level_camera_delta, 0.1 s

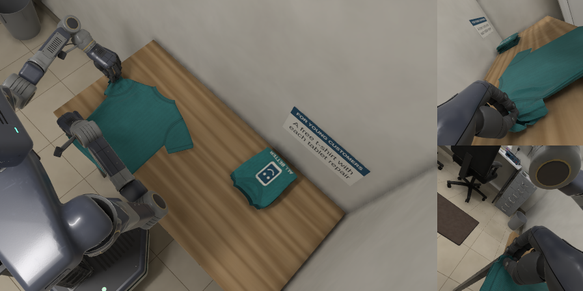R -406 1326 585, -10 99 9, -71 -14 69, 0, tips 18 49 120, 23 58 126, 5 53 124, -13 49 122, -27 51 109. L -286 1327 823, 22 95 -21, -86 29 41, 0, tips 17 -49 121, 23 -55 125, 4 -55 125, -13 -50 122, -28 -52 109. Base. Camera 2163, 9 92 39, 100 -10 0

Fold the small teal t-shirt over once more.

R499501501499500499500t502527483i497476489m499491496r500501500l500500500 L499501501500500500500t501483491i497514494m501506497r500500500l500500500
